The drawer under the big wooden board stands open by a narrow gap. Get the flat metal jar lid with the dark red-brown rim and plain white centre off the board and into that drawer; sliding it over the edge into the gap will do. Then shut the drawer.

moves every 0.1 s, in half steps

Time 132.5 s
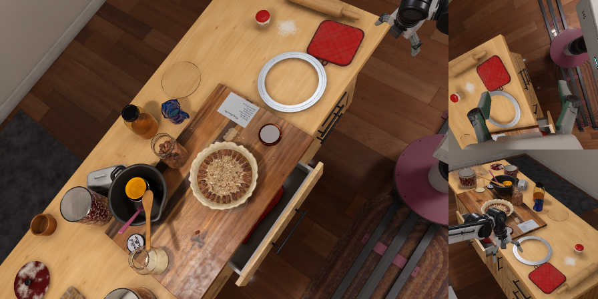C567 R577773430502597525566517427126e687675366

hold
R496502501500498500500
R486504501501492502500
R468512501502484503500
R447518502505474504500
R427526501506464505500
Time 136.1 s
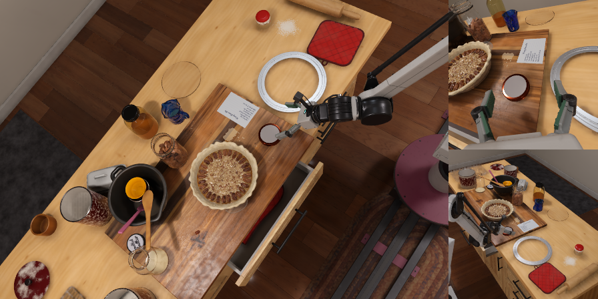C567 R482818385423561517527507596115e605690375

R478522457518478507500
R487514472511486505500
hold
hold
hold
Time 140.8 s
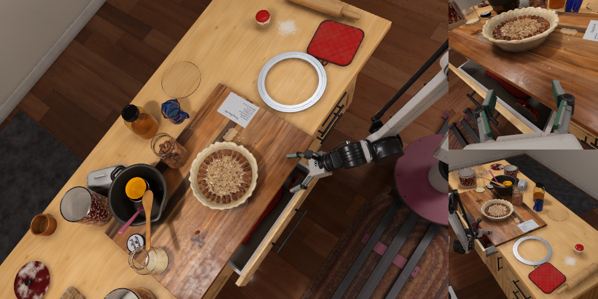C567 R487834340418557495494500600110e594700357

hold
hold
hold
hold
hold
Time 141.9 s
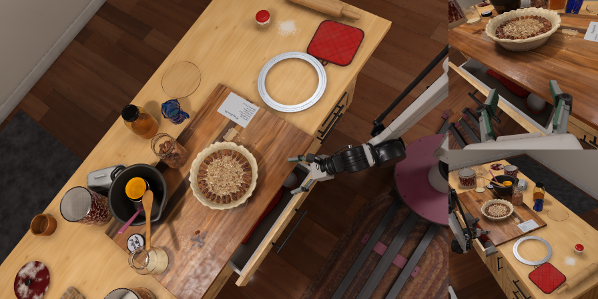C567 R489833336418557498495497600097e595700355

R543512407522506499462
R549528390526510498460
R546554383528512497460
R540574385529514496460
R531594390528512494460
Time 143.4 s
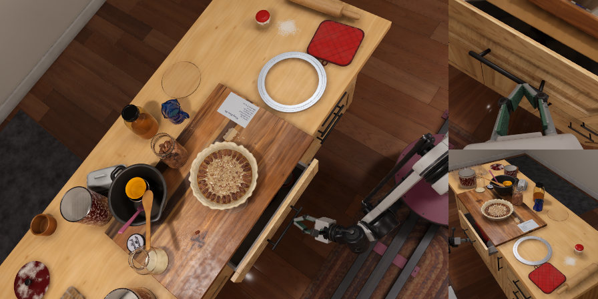C567 R487871303421552534510456589000e582740314

R392504579
R390504580
R393502578
R406502568
R422502559
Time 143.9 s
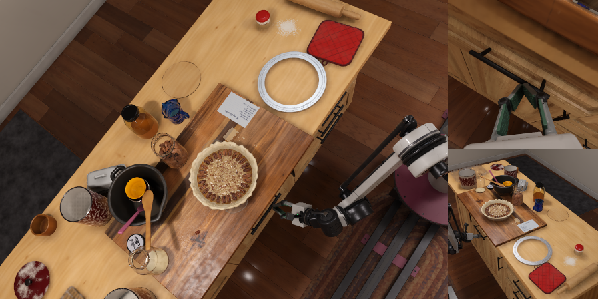C567 R468871318422552534510456590000e573743326

R443500544
R458500533
R468500524
R474500519
hold
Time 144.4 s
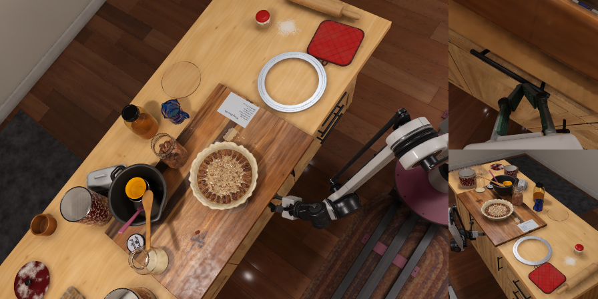C567 R460871324422552534509457590000e570745331

hold
hold
R497500502
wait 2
R508500494
R523500483500500500530
R548500465
R570498447500500500540
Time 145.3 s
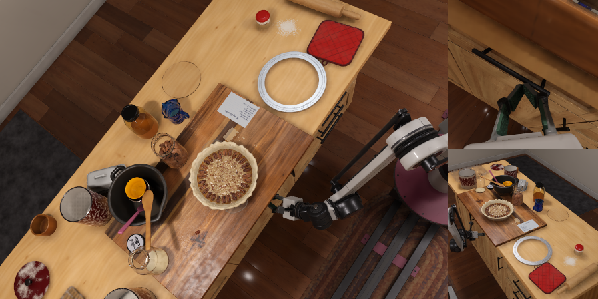C567 R462871322422552533509457590006e571744330

R586496435500500500540
R594492429500500500540
R592490433502500499540
R584490439502500499540
R565492453500500500540
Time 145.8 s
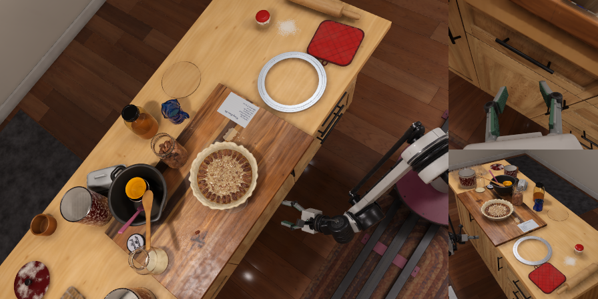C567 R479870309421552533509456589076e578740320

R547496466500502500540
R526498481500502500536
hold
hold
hold
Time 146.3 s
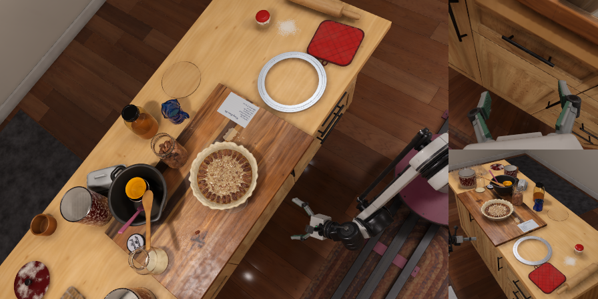C567 R485869305422552534510456589126e581739317

hold
hold
hold
hold
hold
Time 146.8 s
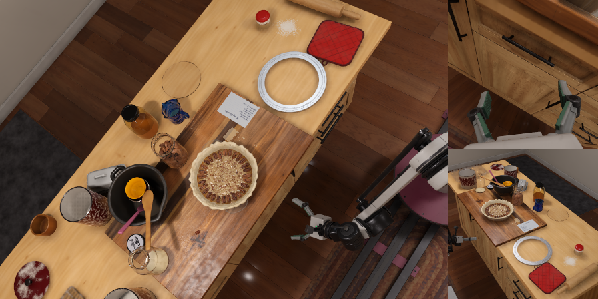C567 R485869305422552534510456589126e581739317

hold
hold
hold
hold
hold
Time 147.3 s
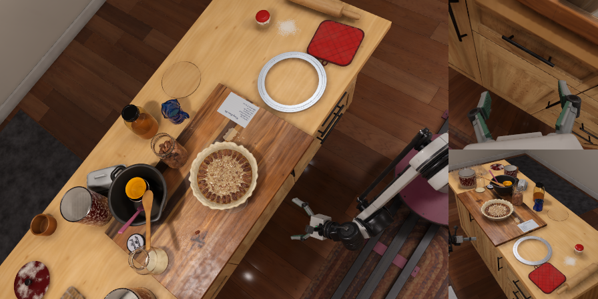C567 R485869305422552534510456589126e581739317

done
